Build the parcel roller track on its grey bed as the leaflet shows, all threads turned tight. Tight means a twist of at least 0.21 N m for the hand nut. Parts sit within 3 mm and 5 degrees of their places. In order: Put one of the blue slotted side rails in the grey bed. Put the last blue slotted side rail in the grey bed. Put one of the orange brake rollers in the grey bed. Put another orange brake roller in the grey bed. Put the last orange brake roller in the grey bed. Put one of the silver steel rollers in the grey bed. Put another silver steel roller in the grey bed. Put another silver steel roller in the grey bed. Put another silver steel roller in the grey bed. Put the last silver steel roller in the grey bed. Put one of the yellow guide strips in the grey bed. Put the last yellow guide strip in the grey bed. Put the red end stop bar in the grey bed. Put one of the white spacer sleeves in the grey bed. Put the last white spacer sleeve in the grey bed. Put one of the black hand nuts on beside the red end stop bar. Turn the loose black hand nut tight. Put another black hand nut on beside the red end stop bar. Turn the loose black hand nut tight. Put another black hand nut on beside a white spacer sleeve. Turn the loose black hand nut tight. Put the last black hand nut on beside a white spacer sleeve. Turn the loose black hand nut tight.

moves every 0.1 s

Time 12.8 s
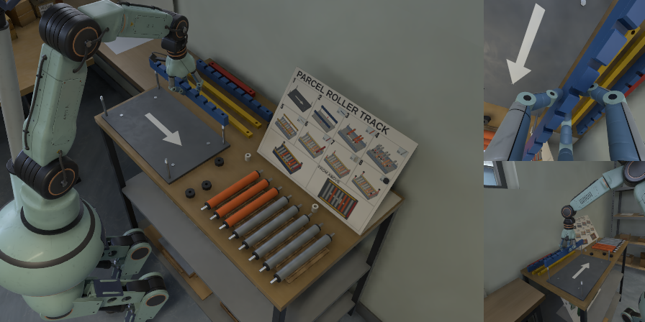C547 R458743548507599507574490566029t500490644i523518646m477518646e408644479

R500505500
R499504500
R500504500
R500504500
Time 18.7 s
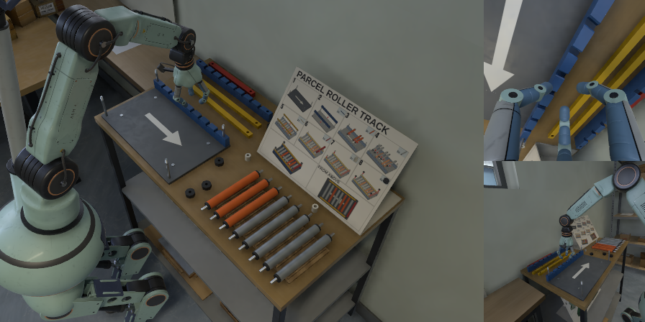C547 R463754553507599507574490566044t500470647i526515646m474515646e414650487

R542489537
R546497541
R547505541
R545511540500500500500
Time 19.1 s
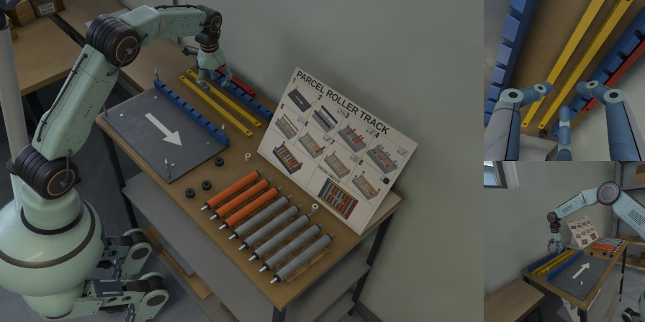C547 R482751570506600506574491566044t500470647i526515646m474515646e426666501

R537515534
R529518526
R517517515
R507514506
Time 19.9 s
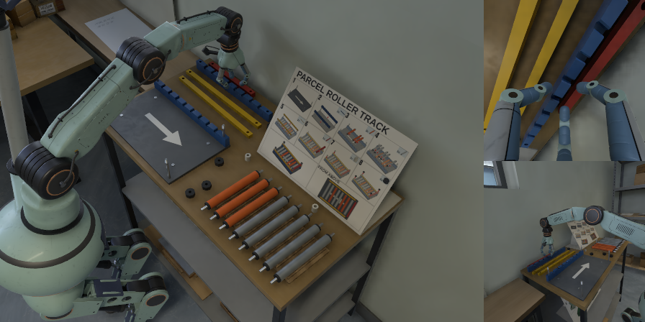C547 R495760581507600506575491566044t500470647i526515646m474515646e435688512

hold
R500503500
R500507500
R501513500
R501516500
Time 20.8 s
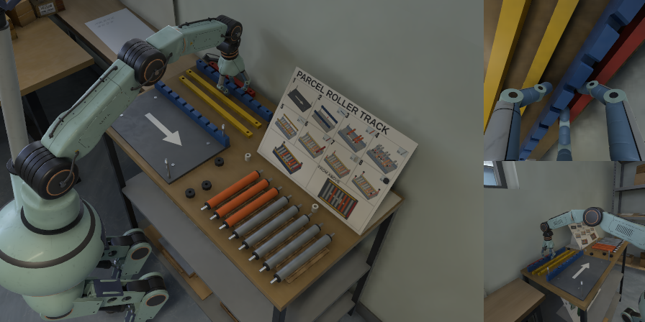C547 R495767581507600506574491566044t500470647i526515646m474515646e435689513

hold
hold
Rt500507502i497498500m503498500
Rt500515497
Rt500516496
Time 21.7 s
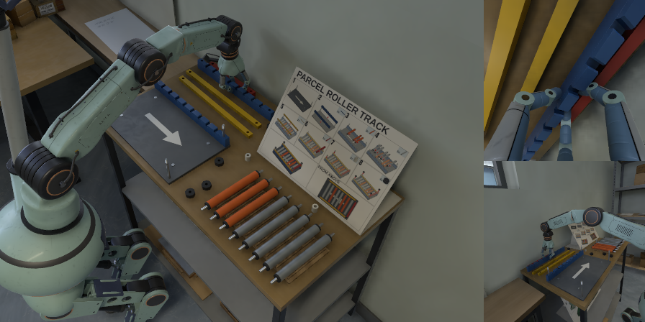C547 R495768581507600506574490566031t500487645i524517647m477517647e435689512

Ri497491499m501491499
Ri497488498m502487499
Ri496486496m503486497
Ri496486496m503486497
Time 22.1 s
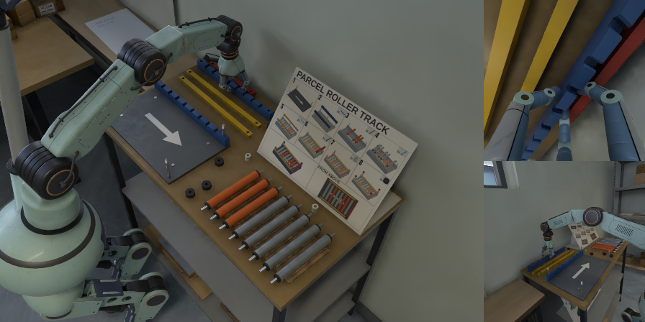C547 R496767581507600506574490566030t500484646i523513647m477513647e435689512

hold
R499499500
R499494500
R499485499500499500500
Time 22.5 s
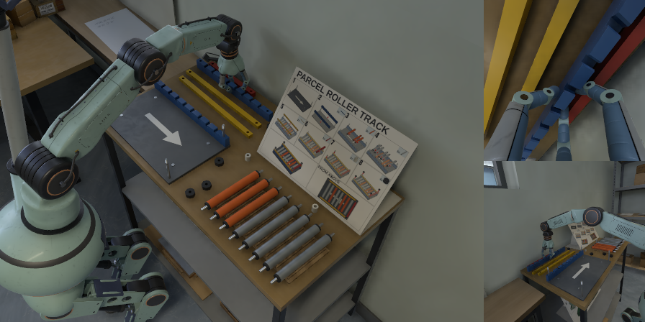C547 R495766581507600506574491566030t500483647i523512647m477511647e435689512

R495470495499494500500
R489459490499487500500
R481457484498479500500
R475461479497472499500
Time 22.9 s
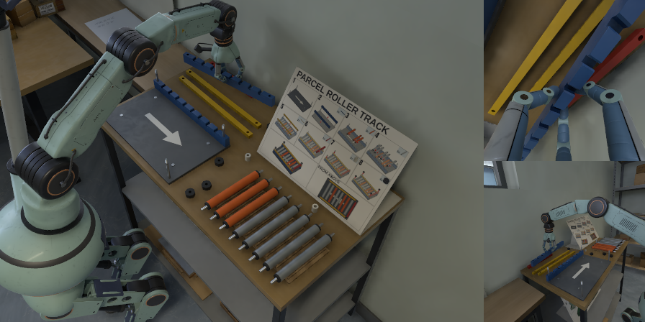C547 R489750576506600505556492582030t500483647i523512647m477511647e431678508

R473469477497469499500
R473476476497468500500
R473481476497468500500
R473484477497469500500
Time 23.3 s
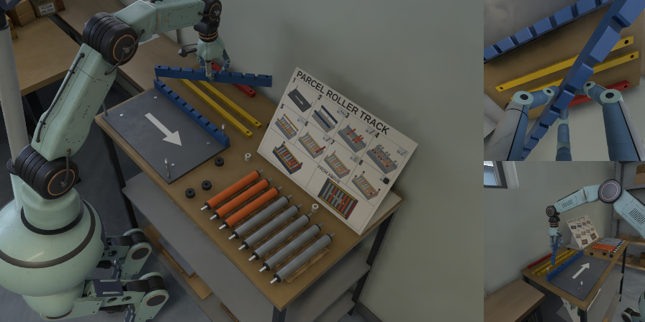C547 R478740566505600504512495599030t500483647i523512647m477511647e423661498

R472486476497469501500
R473488476497469501500
R473490477497468500500
R473491477498468500500
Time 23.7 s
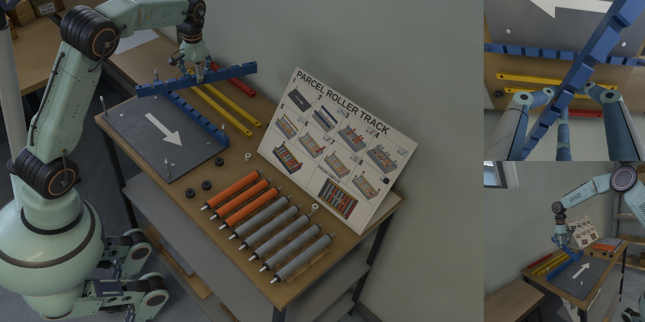C547 R465736555503600502465499594030t500483647i523512647m477511647e415651488

R473492476498469501500
R473492476498469501500
R473494476498469501500
R473495477498469501500
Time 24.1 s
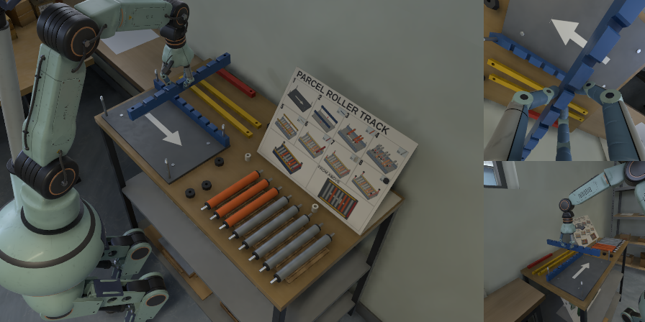C547 R454734545501600501426500568030t500483647i523512647m477511647e407644478

R473496477498468501500
R474496476498468501500
R473497476498468502500
R473498476499469502500
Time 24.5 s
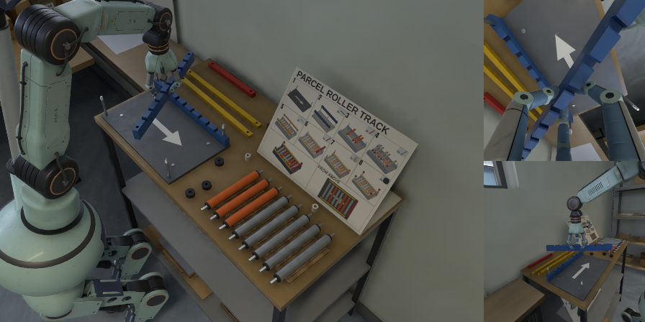C547 R442733535500600499403500525030t500483647i523512647m477511647e400639468

R473499476499469502500
R473500476499469502500
R474501476499468502500
R474503476500469502500
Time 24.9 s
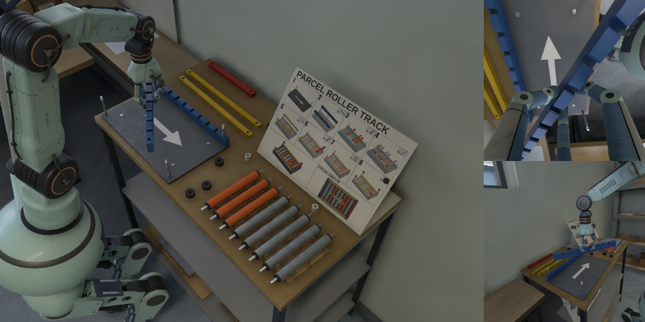C547 R430733524498600497402497478030t500483647i523512647m477511647e393636458

R474505477500469502500
R475506478500470502500
R478508480500474502500
R483510484500480502500
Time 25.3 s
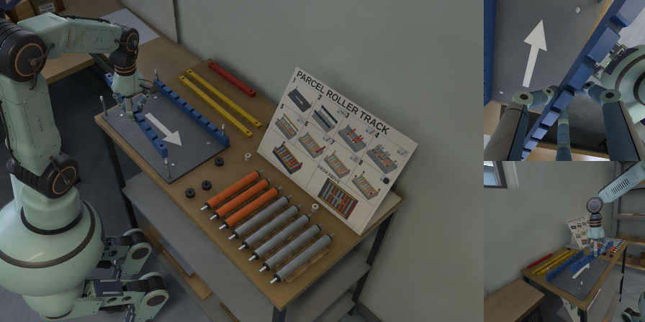C547 R420737515496600496420495441030t500483647i523512647m477511647e388635449

R490512491499488501500
R496511497
R499507499500499500500
hold
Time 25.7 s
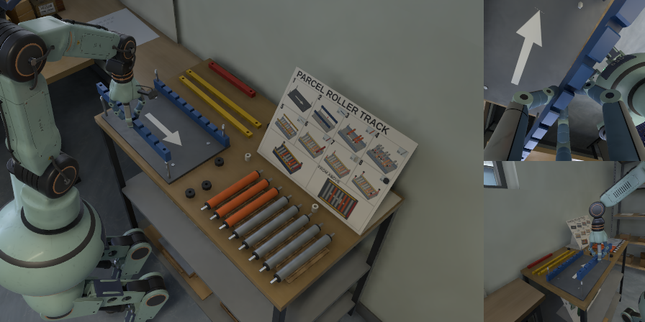C547 R418741513496600495425494435030t500483647i523511647m477511647e388635448

R500499500
hold
hold
hold
hold
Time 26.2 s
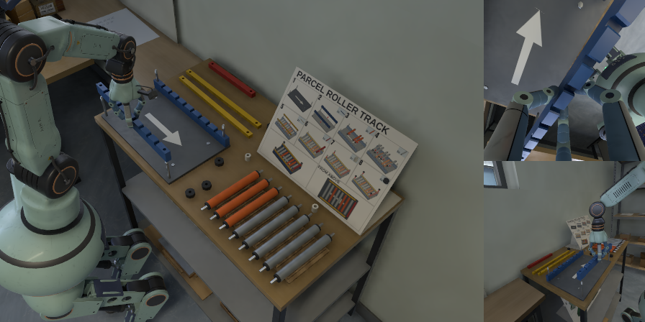C547 R418741513496600496424494435030t500483647i523512647m477511647e388635448

R498499501501499499500
R495499502501497499500
R496500501501498499500
R498503500
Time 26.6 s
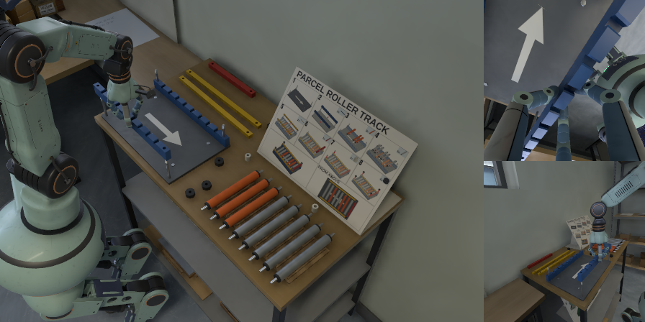C547 R417742514498600497426496433030t500483647i523512647m477511647e388635447

R500504500
R500504500
R500504500
R500504500
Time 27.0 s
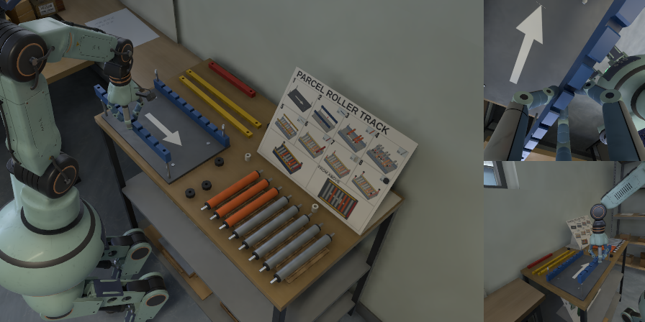C547 R417744514498600497426496433030t500483647i523512647m477511647e388635448

R500504500
R500504500
R500504500
R500504500
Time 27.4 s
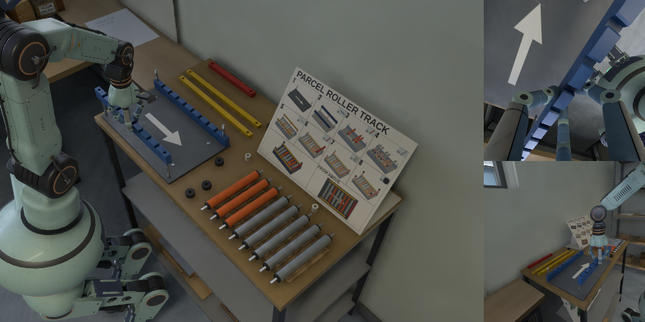C547 R417746514498600497426496433030t500483647i523512647m477511647e389635450

R500504500
R500504500
R500505500
R500504500
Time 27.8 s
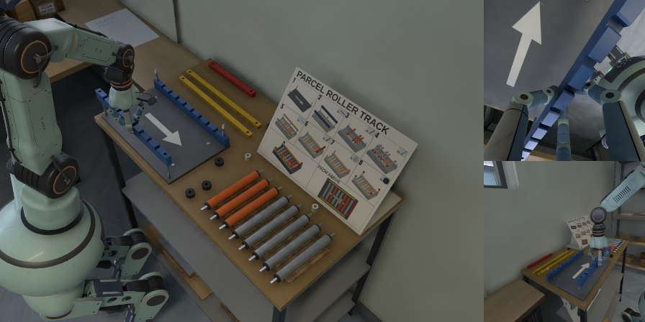C547 R417748514498600497426496433029t500483647i523511646m477511647e390635451

R500499500
hold
hold
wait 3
R500502499
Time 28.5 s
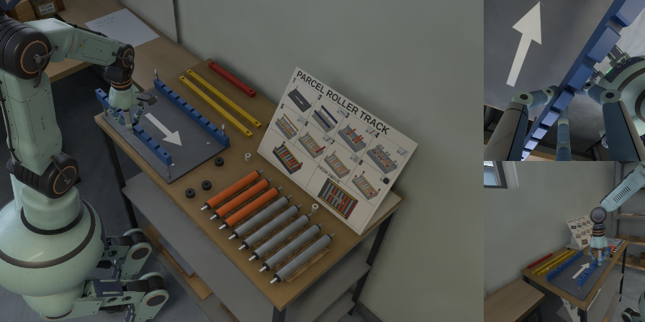C547 R417748514498600497426496433030t500483647i523511646m477511647e390635451

R501505499
hold
R500501502
R499499502
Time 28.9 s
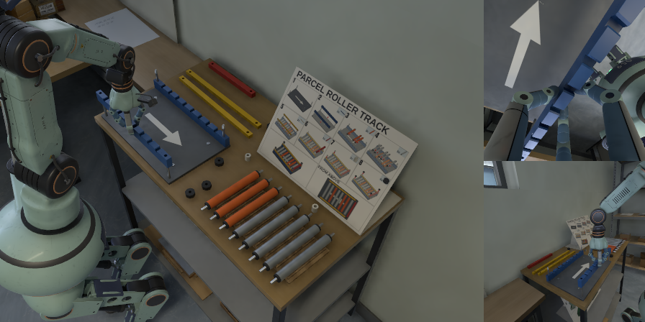C547 R417749514498600497426496433030t500482647i523511647m477511647e390635452

R498499501
R498499500
R499499499
R500499499
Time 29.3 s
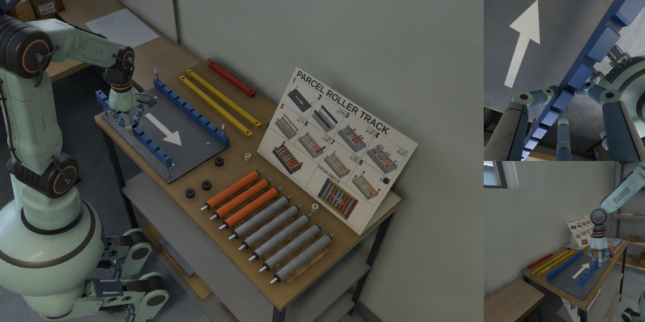C547 R416749514498600497426496433030t500482647i523511647m477511647e390635452

R502498499
R501498500
R500499501
hold
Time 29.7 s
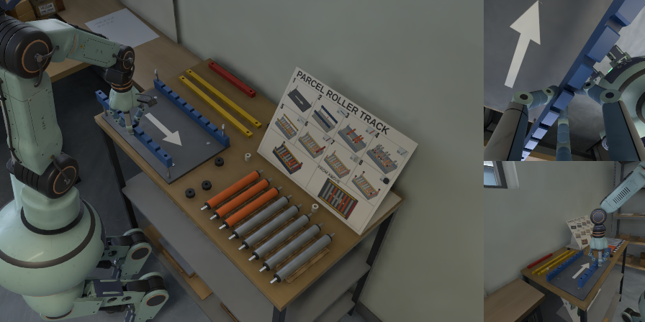C547 R417749514498600497426496433030t500482647i523511647m477511647e390635452

R500499501
hold
hold
R500503500
R500508500
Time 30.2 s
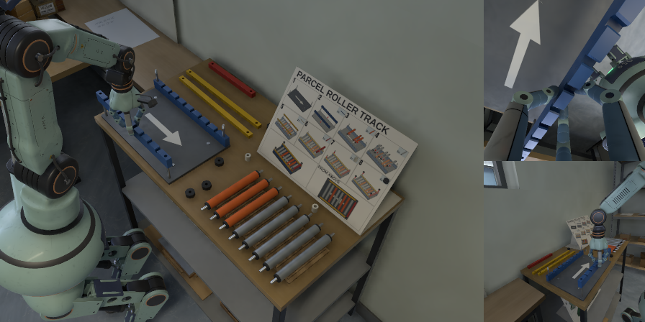C547 R417750514498600497426496433030t500482647i523511647m477511647e390635452

R500514500
R500519500
R500522500
R500522500
